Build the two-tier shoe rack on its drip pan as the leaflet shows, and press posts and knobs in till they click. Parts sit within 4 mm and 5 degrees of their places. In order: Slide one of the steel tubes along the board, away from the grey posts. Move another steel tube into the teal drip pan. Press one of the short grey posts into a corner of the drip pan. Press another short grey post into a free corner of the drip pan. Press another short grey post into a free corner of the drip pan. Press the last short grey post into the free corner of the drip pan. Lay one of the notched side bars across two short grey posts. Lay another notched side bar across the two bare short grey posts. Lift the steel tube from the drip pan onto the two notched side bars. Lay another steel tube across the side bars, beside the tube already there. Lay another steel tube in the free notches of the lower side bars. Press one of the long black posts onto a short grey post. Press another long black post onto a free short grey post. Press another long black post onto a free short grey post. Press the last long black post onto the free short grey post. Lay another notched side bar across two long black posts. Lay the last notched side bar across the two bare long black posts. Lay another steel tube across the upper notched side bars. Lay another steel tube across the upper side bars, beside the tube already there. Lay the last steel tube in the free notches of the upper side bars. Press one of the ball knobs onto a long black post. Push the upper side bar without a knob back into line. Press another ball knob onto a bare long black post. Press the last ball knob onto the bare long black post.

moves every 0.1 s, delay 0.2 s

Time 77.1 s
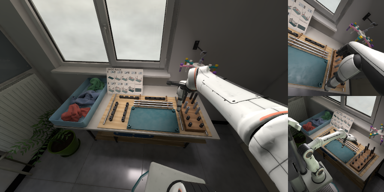C543 R560617365501600500529500596136t521485675i530648677m506649678r482650673l460647646e546535231

hold
Ri499500500m500498500
R500499499i497500500m500473498r500485502l500497502
Ri494500500m501437479r501441491l502469509
Ri493500499m502425446r502417458l509424494
R501500500m503448440r503433425l510416453
Rm502480460r502472437l506450436
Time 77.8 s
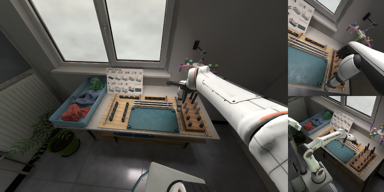C543 R560617365501600499529500596116t521484675i525648677m506597664r483603669l462623654e546535231

Rl501488453
Rm500499492r501500493l500502480
Ri500501500m500500494r500500497l501501494
R508502502500499500500t500506501i500496500l501501497
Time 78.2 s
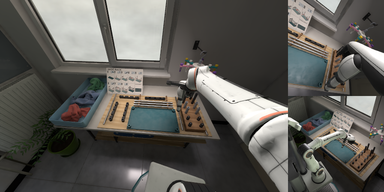C543 R560617365501600500529500596097t521484675i522643678m509562611r485557596l469554590e546535231

R521507506500496500500t500511501i500490500
R534514510500494500500t500514501i500488500
R546519514501492500500t500513500i500489500
R553521516501491500500t500512500i500488500
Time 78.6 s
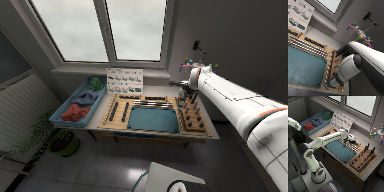C543 R566619367501600499525501597083t522493676i522635678m509562606r486557594l470555585e545534237

R557522516501491500500t500512500i500489500
R556522516501491500500t500512500i500491500
R556522516501491499500t500504500
R556523516501491499500t500503500
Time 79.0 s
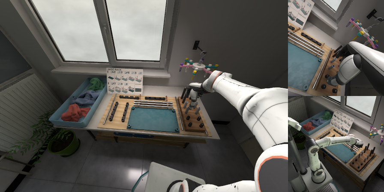C543 R588629374500600499511501599059t522510677i522620678m509562606r486557594l470555585e551534254

R556523516501491499500t499500500m500500499
R557523517502490500500t500508500i500492500m500500497r500501498l500500498
R555522517502490500500t500502500i500499500m500500499r500501500l500500499
R552523518501491499500t500507500i500495500r501500500
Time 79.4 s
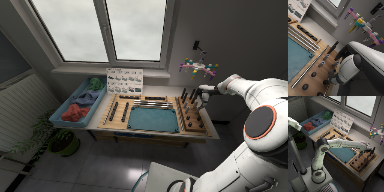C543 R612639382500600499496501600053t521514677i522616678m509562605r486557593l470555585e566540273

R545523521501493499500t500499500i500504500m500500502r500500501l501500501
R533524529501495499500m500500501
R520525539501497499500
R510527548
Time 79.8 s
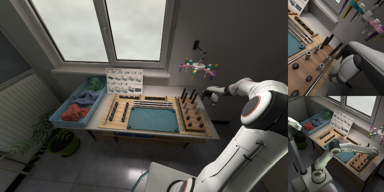C543 R633649391499600499483501599048t521519677i522614678m509562605r486557593l470555584e582553288

R505528553
R502527554
R501527553502500499500
R501523545
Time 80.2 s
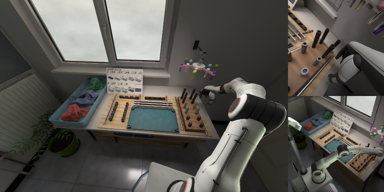C543 R638661412500600498481502598050t521517677i522616678m509562605r486557593l470555585e591572305

R500518536
R500516523
R499519511
R499519504
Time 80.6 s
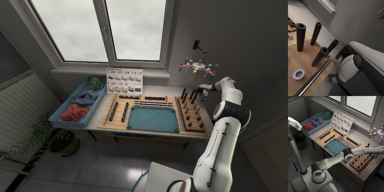C543 R639671430500600498481502598050t521517677i522616678m509562605r486557593l470555585e594592315

R498517501
R499511500
R499504499
hold
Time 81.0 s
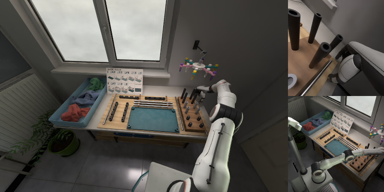C543 R639680432500600499481501598050t521517677i522616678m509562605r486557593l470555585e594595316

hold
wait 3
R499498499
hold
R499498499
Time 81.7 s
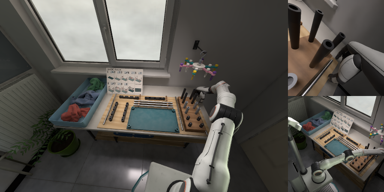C543 R639680432500600500481500598050t521517677i522616678m509562605r486557593l470555585e594594316

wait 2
R500500499
R499504498
R499510497
R499512497
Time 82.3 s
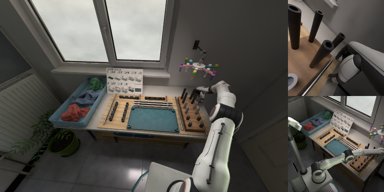C543 R639680432500600500481500598050t521517677i522616678m509562605r486557593l470555585e594594316

R499511496
R499507493
R499503491
R499499489
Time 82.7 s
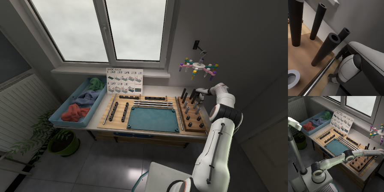C543 R639685430500600500481500598050t521517677i522616678m509562605r486557593l470555585e594594316

R498499486i499499500
R498499481
R498499475
R498499469
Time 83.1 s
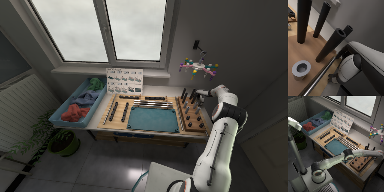C543 R638686425501600500481500598051t521517677i521617678m509562605r486557593l470555585e594586313

R497499466
R497499465i501498499
R497499466
R497499466
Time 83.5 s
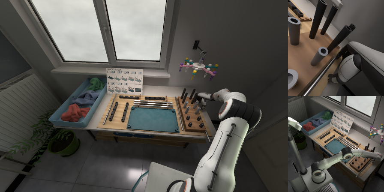C543 R637686412501600501481499598051t521517677i521617678m509562605r486557593l470555585e593574305

R496499466
R497499465i500501501
R498500466
R498500469
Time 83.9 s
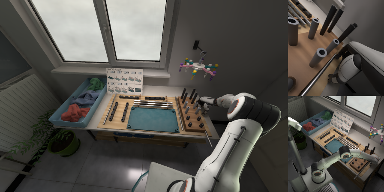C543 R636686397501600501481499598050t521517677i522615677m509562605r486557593l470555585e591565298

R497499472
R497499478
R498499484
R499500492
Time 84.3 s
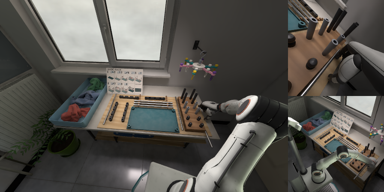C543 R635686384501600501481499598050t521517677i521616678m509562605r486557593l470555585e590559292

hold
hold
hold
hold
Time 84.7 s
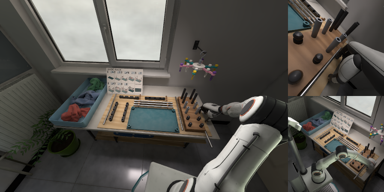C543 R635686381500600500480500598050t521517677i521616678m509562605r486557593l470555585e590559291

hold
hold
R500486500500501500500
R500474502499501501500
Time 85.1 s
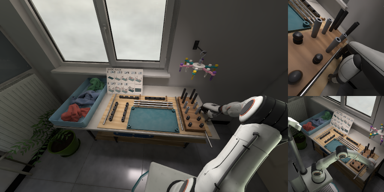C543 R635686381500600500480500598050t521517677i521616678m509562605r486557593l470555585e590559291

R499472511497503503500
R497480521494506506500
R496483534491510508500
R496484542489512511500
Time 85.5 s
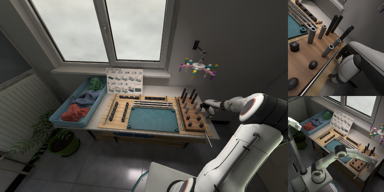C543 R635676386495600495486504599050t521517677i521616678m509562605r486557593l470555585e588558292

R496486543489512511500
R496488539490512510500
R497496529493509507500
R498508518496506504500
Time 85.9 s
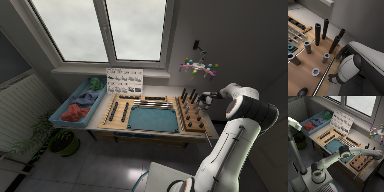C543 R632670403477595480502521598050t521517677i522616678m509562605r486557593l470555585e591572304

R499516508498503502500
R500517502
R500512500
hold
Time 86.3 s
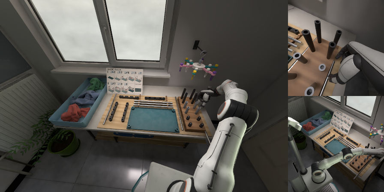C543 R632676408472593477507526596050t521517677i522616678m509562605r486557593l470555585e594582310

hold
hold
hold
R499504499
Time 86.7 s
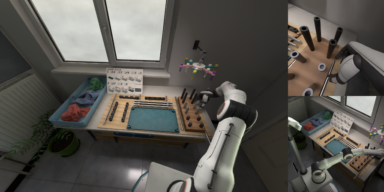C543 R632677408472593477507525596050t521517677i522616678m509562605r486557593l470555585e594582310

R499510498
R499512497501500500500
R499511497
R498507494
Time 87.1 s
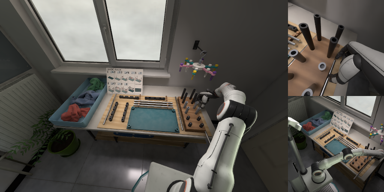C543 R632681408472594478507525597050t521517677i522616678m509562605r486557593l470555585e594582310

R498502492
R499499489
R499499487
R498499482
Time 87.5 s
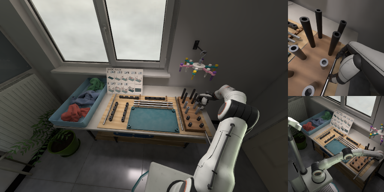C543 R631683405472594478507524597051t521517677i521617678m509562605r486557593l470555585e594580308

R498499476
R498499471
R497499469i500498499
R497498470
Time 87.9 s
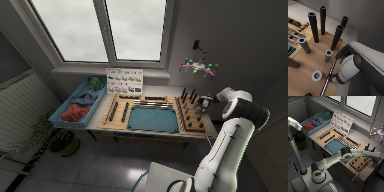C543 R631683395473594479507524597051t521517677i521617678m509562605r486557593l470555585e593572303

R498498473
R498499479499500500500
R498500485i500500501
R499499492
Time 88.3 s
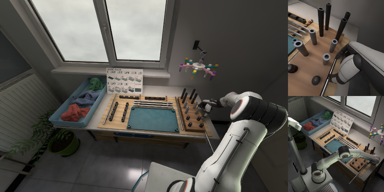C543 R630683384473594479507524597050t521517677i521615677m509562605r486557593l470555585e591565297

hold
hold
hold
hold
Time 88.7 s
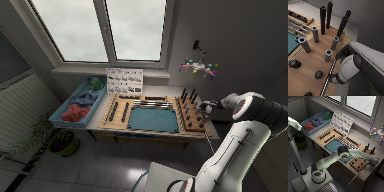C543 R630683382473594478507524597050t521517677i521616678m509562605r486557593l470555585e591564296

Ri500501500
R499492499
R500478499
R502461498501500498500
R504448496502499495500
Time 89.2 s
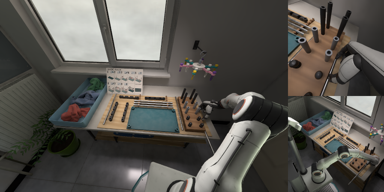C543 R629681382472594478507525597051t521517677i521616678m509562605r486557593l470555585e590562295

R504441493502499494500
R505438493502499493500
R499444494501498493500
R490454496500498493500
